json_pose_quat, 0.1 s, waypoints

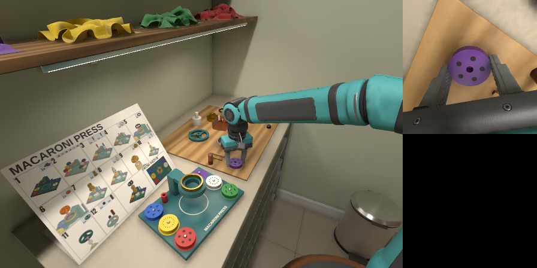R 528 -224 25, 0 0 -100, 74 67 0, 54. Camera 337 404 559, 41 -75 -52, -89 -46 -4
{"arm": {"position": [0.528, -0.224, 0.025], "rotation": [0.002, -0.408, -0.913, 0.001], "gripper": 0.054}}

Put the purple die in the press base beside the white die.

{"arm": {"position": [0.529, -0.224, 0.034], "rotation": [0.000, -0.405, -0.914, 0.001], "gripper": 0.044}}
